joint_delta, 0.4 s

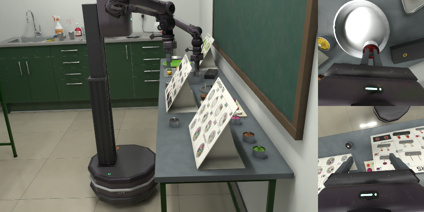R joints -31 105 22 126 -73 3 139, 359 -348 304, 2 -1 -100, 9 100 -1, 110. L joints 74 25 -112 42 -59 11 72, 590 292 95, 0 0 -100, 65 76 0, 12. Torso joints 862. Base. Camera 304 -2026 684, -1 94 -35, 100 -1 -4

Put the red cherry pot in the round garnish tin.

R502499500501498500500500 L449413439350549574491495
